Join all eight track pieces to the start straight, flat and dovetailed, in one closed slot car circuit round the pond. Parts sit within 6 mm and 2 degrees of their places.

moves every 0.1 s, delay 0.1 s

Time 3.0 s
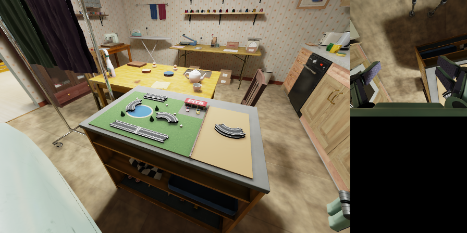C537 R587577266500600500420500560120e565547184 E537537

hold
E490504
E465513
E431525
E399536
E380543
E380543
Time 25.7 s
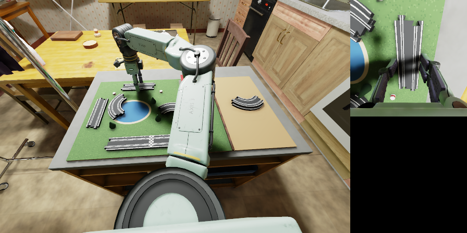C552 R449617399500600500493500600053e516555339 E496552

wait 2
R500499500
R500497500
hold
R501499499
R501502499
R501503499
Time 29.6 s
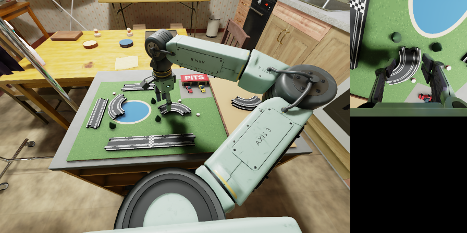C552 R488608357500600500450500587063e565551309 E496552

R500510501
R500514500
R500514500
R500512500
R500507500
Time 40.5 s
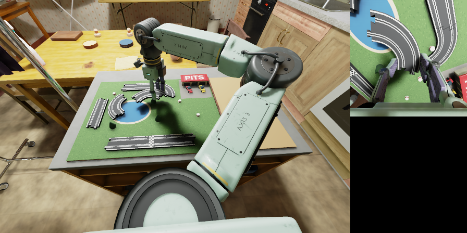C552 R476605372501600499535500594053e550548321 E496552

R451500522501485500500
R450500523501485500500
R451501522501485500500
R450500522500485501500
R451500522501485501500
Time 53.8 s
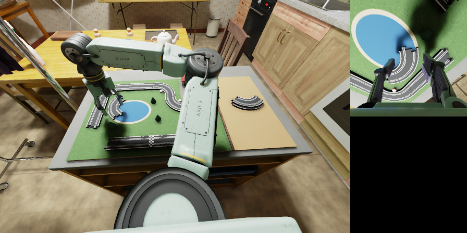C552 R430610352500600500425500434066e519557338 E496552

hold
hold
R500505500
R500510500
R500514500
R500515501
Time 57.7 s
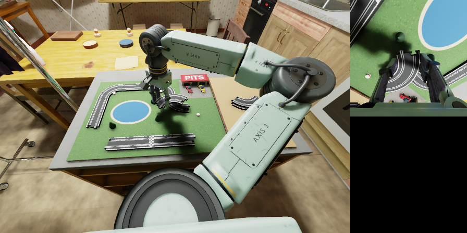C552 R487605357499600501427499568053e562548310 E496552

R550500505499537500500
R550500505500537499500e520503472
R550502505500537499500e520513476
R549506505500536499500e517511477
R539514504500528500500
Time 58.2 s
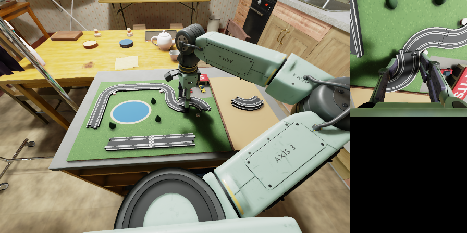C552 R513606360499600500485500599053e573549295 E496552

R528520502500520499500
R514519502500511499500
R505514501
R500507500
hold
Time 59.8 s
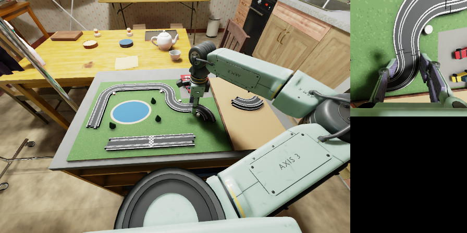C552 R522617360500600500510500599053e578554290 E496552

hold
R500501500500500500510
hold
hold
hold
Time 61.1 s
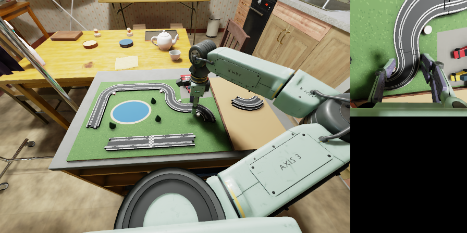C552 R522615360500600500510500599063e578553289 E496552

R533476503500497500500
R546486504499497500500
R552494505500497500500
R553499505500497500500
R554500505500497500500
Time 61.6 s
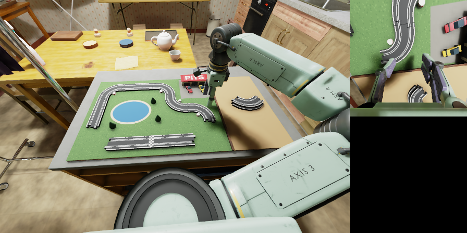C552 R540605362500600500507500600063e580552282 E496552

R553501505500497499500
R554500505500497499500
R552500505500496499500
R552500505500497499500
R550501505500497500500
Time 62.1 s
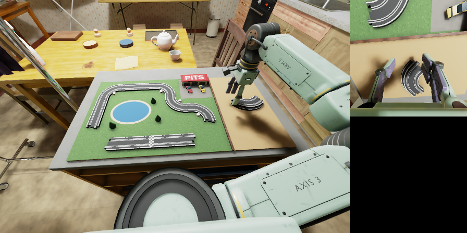C552 R568605365500600500501500600063e583555277 E496552

R545503504500497500500
R537505504
R523507503501499499500
R511507501
R503505500500499499500
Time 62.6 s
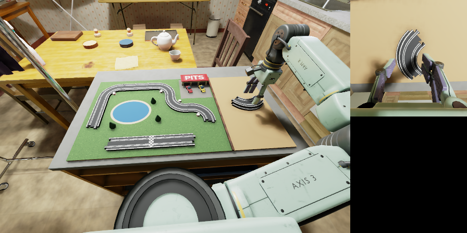C552 R589607367499600500497500600063e583558278 E496552

hold
hold
hold
R500505500500500500506
R500510500
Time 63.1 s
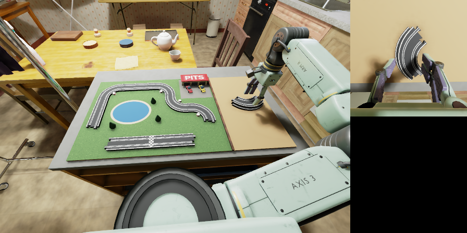C552 R589608367500600500496500600063e583559278 E496552

R500514500
R500514501
R500512500
R500508500
R500504500
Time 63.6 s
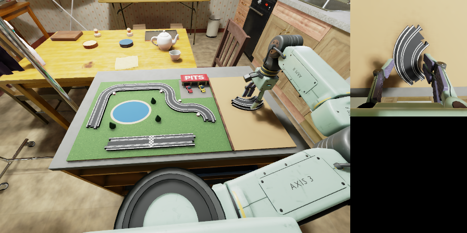C552 R589614367500600500496500600069e584562277 E496552

hold
R500500500
hold
R500500500500501500484
hold
R500500500
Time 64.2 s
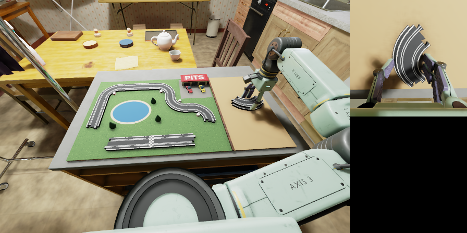C552 R589615367500600500496500600069e584562277 E496552

hold
hold
hold
hold
R500500500500500500490
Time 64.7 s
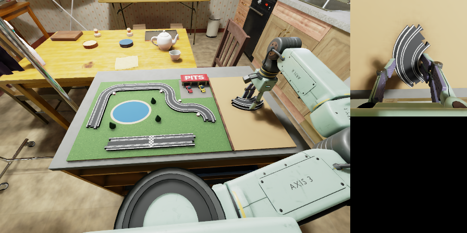C552 R589615367500600500497500600060e584562277 E496552

hold
hold
hold
hold
R500493500
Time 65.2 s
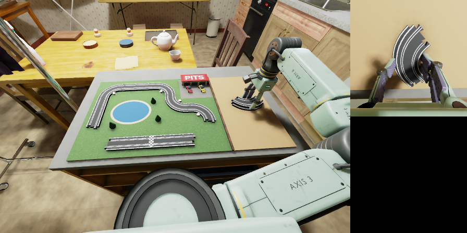C552 R589615367500600500497500600059e584562277 E496552

R498486498500499500500
R489477490500495500500
R478475480500490500500
R468481471500486500500
R461490465500483500500
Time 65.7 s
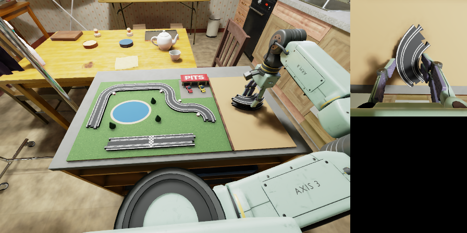C552 R585608363500600500489500599059e584558273 E496552

R457497462500482501500
R457500461499481501500
R457501461499481501500
R456501461499481501500
R455500461499481501500
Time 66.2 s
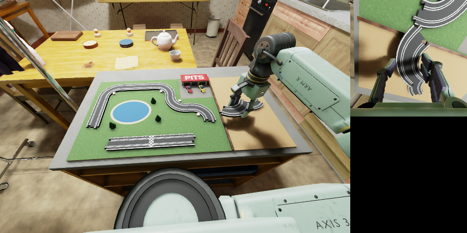C552 R564605344501600501459500591059e587557257 E496552

R456500461499481501500
R456502461499481501500
R458506463499482501500
R466514469499485501500
R475521478499489501500
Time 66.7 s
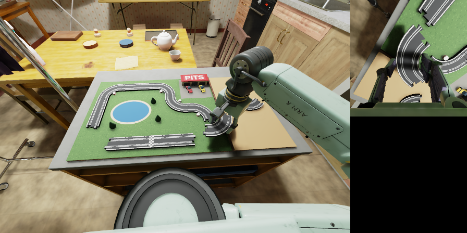C552 R542606324501600501431500573059e587559247 E496552

R487520489
R494516496
R499508499
R500503500500499500500
hold
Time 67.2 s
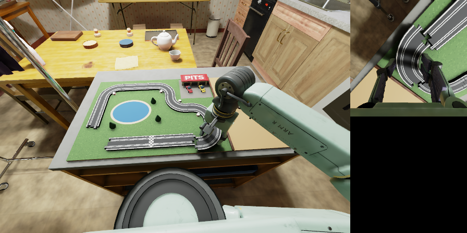C552 R535614318500600500425500566059e588564245 E496552

R500500500500500500500
R500500501
R498500508
R497500515
R496500516
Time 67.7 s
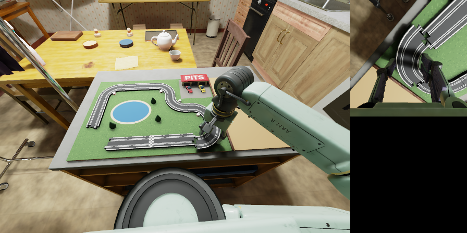C552 R535614320500600500424500565059e588564247 E496552

R497500514
R498502508e499496508
R500504503
R500505500
R500506500
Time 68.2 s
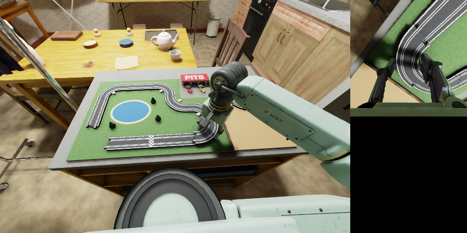C552 R534615325500600500424500565059e588562253 E496552

R500506500
R500505500
R500503500
hold
hold
R500501500500500500510
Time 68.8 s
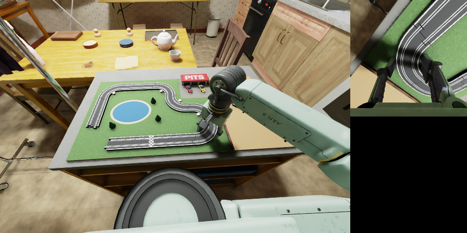C552 R534617325500600500424500565059e588563253 E496552

hold
hold
hold
hold
hold
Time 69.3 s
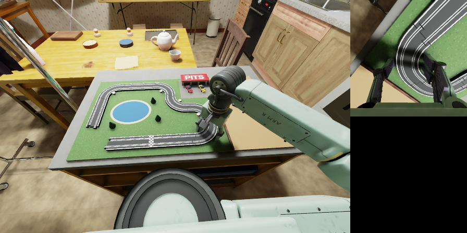C552 R534618325500600500424500565069e588563253 E496552

R500494500
R501486501500501500500
R508476505500503500500
R516471511500507500500
R529476520500512500500
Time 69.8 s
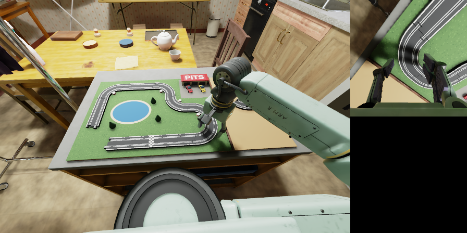C552 R536611326500600500426500567069e587561253 E496552

R539486527500516500500
R543496530500518500500
R545499532500519500500
R545500532500519499500
R544500531500519499500
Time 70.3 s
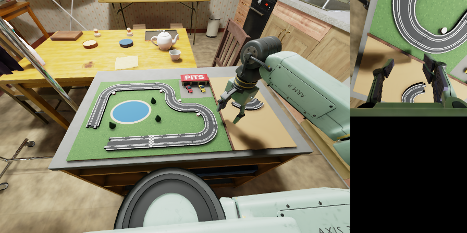C552 R556605341499600500449500586069e587557256 E496552

R544500531501519499500
R545501531501519499500
R544502531501518499500
R544503531500518499500
R538506527500516499500
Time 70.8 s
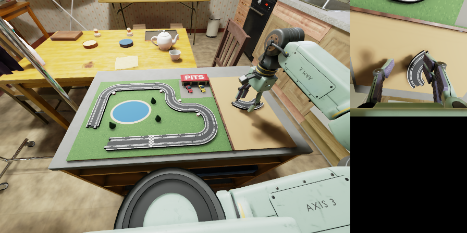C552 R578605357499600500480500598069e586557266 E496552

R531510522501513499500
R518512513501508499500
R507511506
R502507502
R501503501
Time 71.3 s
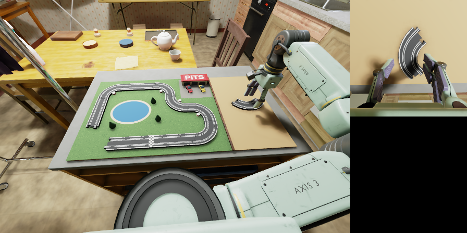C552 R589610365499600500496500600069e584559275 E496552

hold
hold
R500505500
R500510500
R500514500
R500515500
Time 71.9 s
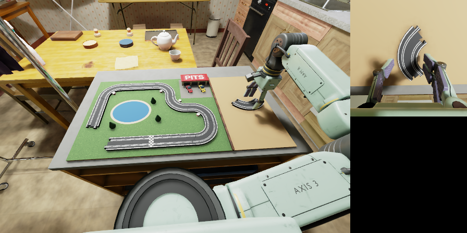C552 R590612365500600500496500600069e585560275 E496552

R500513499
R500508500
hold
hold
hold
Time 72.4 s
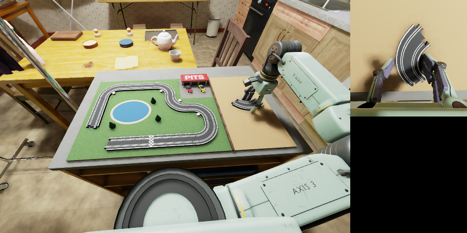C552 R590617365500600500496500600069e585563275 E496552

R500500499500500500485
hold
R500500500
hold
hold
hold
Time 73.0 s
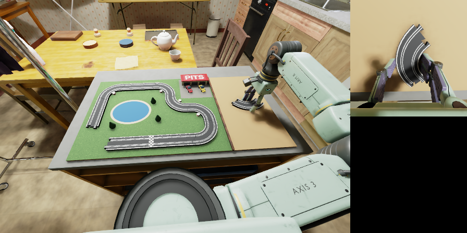C552 R590617365500600500496500600060e585563274 E496552

R500500500500500500492
hold
hold
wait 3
R500494500
R498486500500501500500
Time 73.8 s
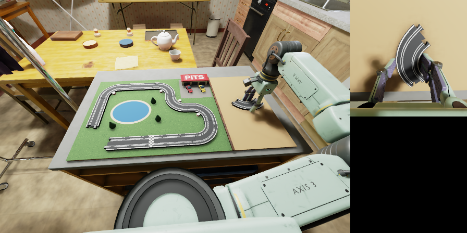C552 R590617365500600500496500600059e585563274 E496552

R490475498
R479469494500502500500
R465475490500504500500
R453486488500506500500
R447495486499507500500
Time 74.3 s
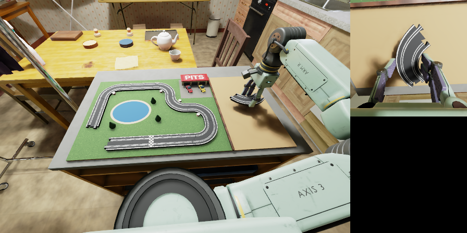C552 R581606362500600501499499600059e584557272 E496552

R445499485499507501500
R446500486500506501500
R446500486500506501500
R444500486499507501500
R445500486499507501500
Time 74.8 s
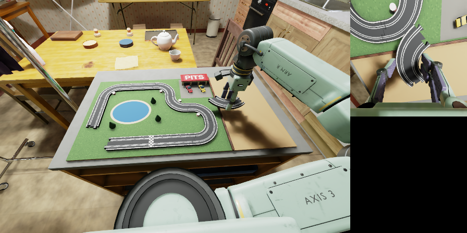C552 R554605355501600500511499599059e584552270 E496552

R444500486500506501500
R446500486500506501500e493486511
R445500486500507501500e492488516
R446500486500507501500e494503524
R445501486500506501500e493505528
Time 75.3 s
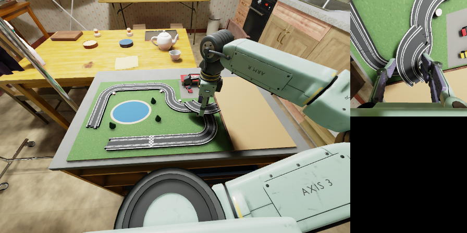C552 R526605347501600500523500597059e580546276 E496552

R446501486500506501500e488496528
R445500485500506500500e485496533
R445499485499507500500e483501538
R445500486499507501500e479502541
R445500486500507501500e476505543
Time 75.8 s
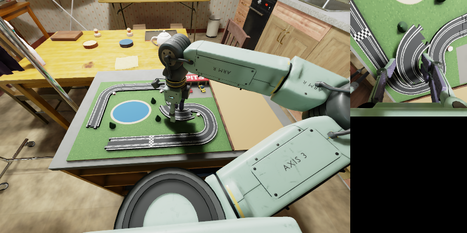C552 R497605340501600500534500594059e574546292 E496552

R446500486500506501500e471501542
R447500486500506501500e467503542
R445500486500507500500e461503544
R446500486500507500500e459497538
R445500486500507501500e453499537
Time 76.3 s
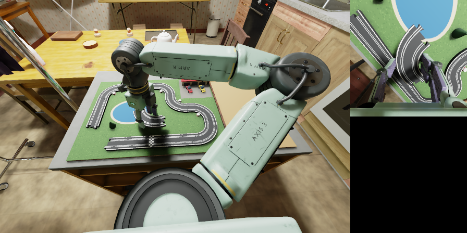C552 R469605332501600500545500589059e557547314 E496552

R446500486500506501500e452504535
R446500486500506501500e449500530
R446500486500506501500e446502527
R447499486500507501500e445507524
R445500485500507501500e443505520
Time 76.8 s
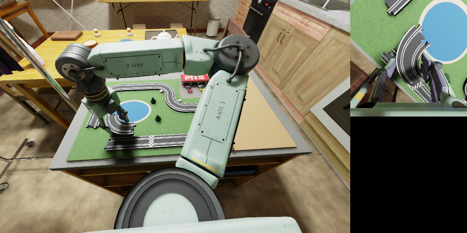C552 R441605325501600500555500584059e531546331 E496552

R447502486500506501500
R449506487501506501500
R458513489501505501500
R471520493500503500500
R485519497
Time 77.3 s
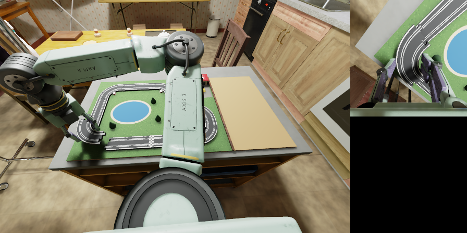C552 R415608317501600500564499577059e503547338 E496552

R495515499500501501500
R500508500
hold
hold
hold
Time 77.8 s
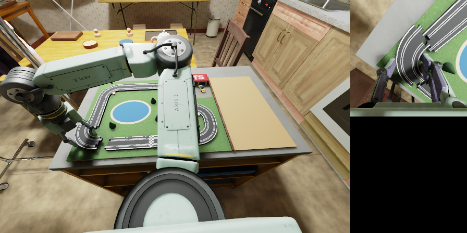C552 R411614316500600500565500576059e498549338 E496552

R508500500
R515500501
R518500501
R514501500
R508503500
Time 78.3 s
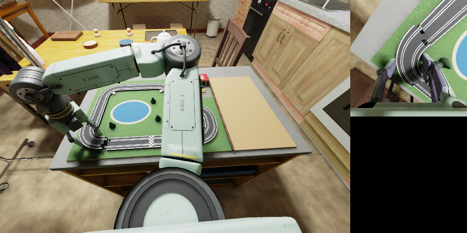C552 R416614317499600500565500576059e503549338 E496552

R503504500
R500505500
R500506500
R500506500
R500505500
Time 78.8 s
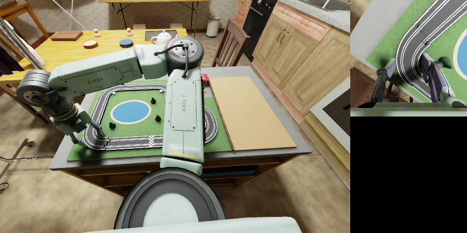C552 R418617317500600500565500576059e505550338 E496552

R499503500
hold
hold
R500501500500500500510
hold
hold
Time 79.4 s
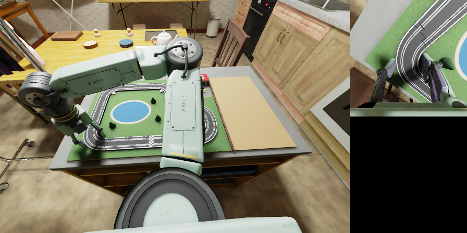C552 R417618317500600500565500576060e505550339 E496552

hold
hold
hold
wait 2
R500493500
R500484500
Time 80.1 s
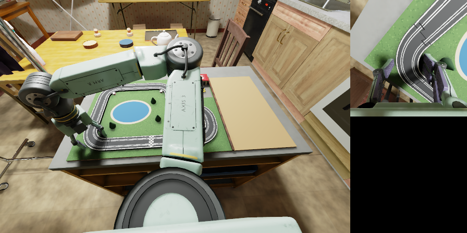C552 R417618317500600500565500576069e505550339 E496552

R500470500
R500459500e501487495
R500455500e498495498
R500460500e497502501
R500471500
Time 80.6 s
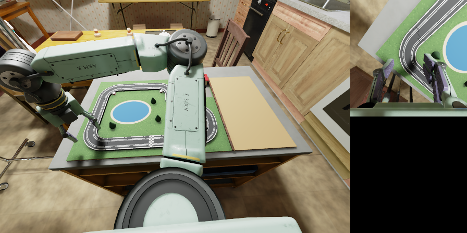C552 R418602317500600500565500576069e506546337 E496552

R500483500
R500492500
hold
hold
hold
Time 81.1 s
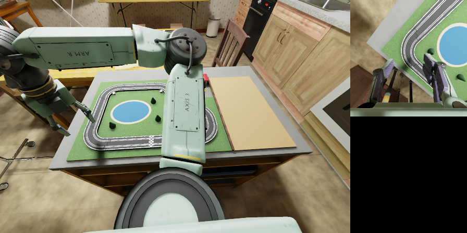C552 R418593317500600500565500576069e505545337 E496552

hold
hold
hold
hold
hold
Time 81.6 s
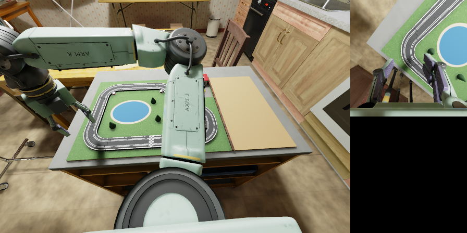C552 R418593317500600500565500576069e505545337 E496552

hold
hold
hold
hold
hold
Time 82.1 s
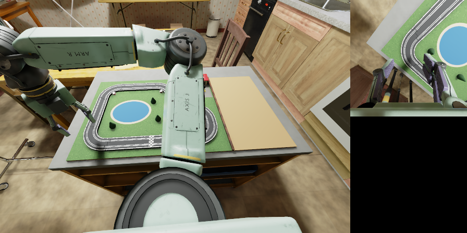C552 R418593317500600500565500576069e505545337 E496552

done
